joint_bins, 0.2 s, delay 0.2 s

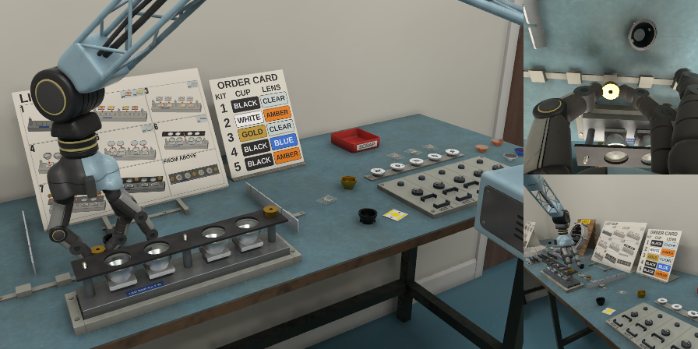R joints -58 61 -5 66 6 53 133, 547 702 853, 0 0 -100, 16 -99 -1, 19, tips 0 -23 175, 30 98 175, 0 20 177, -30 94 176. Torso joints 523. Base. Camera -289 663 1308, 88 -28 -39, -32 -95 -4

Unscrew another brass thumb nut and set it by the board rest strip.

128 129 128 127 128 128 128 8 128 128 128 128 128 128 128 128 128 128 128 128 128 128 128 128
